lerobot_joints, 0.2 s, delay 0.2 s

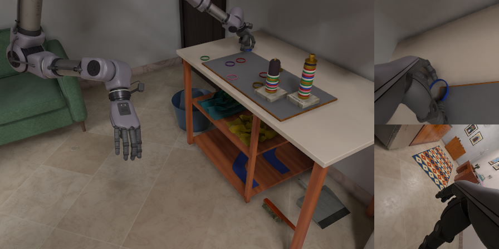R joints -28 12 126 158 72 -147, 299 -288 765, -8 -23 -97, 89 -46 3, 96, tips 15 -12 123, 26 105 124, 5 106 125, -16 106 122, -40 102 103. L joints -9 45 47 28 -33 74, 239 751 668, 11 -16 -98, -10 -98 15, 29, tips 16 -16 108, 23 -75 110, 5 -44 71, -11 -40 63, -27 -38 57. Torso joints 468. Base. Camera 855 -779 1363, -45 66 -59, 84 54 -4
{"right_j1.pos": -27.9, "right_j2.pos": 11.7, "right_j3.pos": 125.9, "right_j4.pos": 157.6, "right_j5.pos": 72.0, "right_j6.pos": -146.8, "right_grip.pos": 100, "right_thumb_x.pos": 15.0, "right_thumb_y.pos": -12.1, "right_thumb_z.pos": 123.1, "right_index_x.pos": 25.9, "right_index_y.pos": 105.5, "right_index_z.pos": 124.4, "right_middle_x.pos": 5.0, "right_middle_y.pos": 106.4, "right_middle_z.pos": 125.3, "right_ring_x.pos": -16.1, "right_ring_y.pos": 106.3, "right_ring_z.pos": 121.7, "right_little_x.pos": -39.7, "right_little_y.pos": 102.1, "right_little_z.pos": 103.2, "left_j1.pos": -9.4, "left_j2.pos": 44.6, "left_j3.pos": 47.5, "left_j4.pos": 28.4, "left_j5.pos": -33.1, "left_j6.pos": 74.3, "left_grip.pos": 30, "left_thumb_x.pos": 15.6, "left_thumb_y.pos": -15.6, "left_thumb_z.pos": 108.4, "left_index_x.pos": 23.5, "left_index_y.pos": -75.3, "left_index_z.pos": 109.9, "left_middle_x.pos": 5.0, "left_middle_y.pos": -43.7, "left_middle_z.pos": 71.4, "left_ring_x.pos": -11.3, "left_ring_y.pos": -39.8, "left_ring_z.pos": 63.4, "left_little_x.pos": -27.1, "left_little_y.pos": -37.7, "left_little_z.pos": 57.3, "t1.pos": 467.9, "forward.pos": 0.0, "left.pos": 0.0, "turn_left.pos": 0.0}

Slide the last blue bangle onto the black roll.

{"right_j1.pos": -27.8, "right_j2.pos": 12.0, "right_j3.pos": 125.9, "right_j4.pos": 157.8, "right_j5.pos": 72.2, "right_j6.pos": -146.7, "right_grip.pos": 100, "right_thumb_x.pos": 15.0, "right_thumb_y.pos": -12.0, "right_thumb_z.pos": 123.1, "right_index_x.pos": 25.9, "right_index_y.pos": 105.4, "right_index_z.pos": 124.4, "right_middle_x.pos": 5.0, "right_middle_y.pos": 106.3, "right_middle_z.pos": 125.3, "right_ring_x.pos": -16.1, "right_ring_y.pos": 106.2, "right_ring_z.pos": 121.8, "right_little_x.pos": -39.7, "right_little_y.pos": 102.0, "right_little_z.pos": 103.2, "left_j1.pos": -19.6, "left_j2.pos": 47.9, "left_j3.pos": 68.0, "left_j4.pos": 21.0, "left_j5.pos": -42.8, "left_j6.pos": 87.3, "left_grip.pos": 14, "left_thumb_x.pos": 16.1, "left_thumb_y.pos": -20.2, "left_thumb_z.pos": 108.3, "left_index_x.pos": 23.5, "left_index_y.pos": -72.5, "left_index_z.pos": 109.4, "left_middle_x.pos": 5.0, "left_middle_y.pos": -43.7, "left_middle_z.pos": 67.6, "left_ring_x.pos": -11.4, "left_ring_y.pos": -40.8, "left_ring_z.pos": 59.8, "left_little_x.pos": -27.1, "left_little_y.pos": -38.7, "left_little_z.pos": 54.5, "t1.pos": 467.8, "forward.pos": 0.1, "left.pos": -0.1, "turn_left.pos": 0.0}
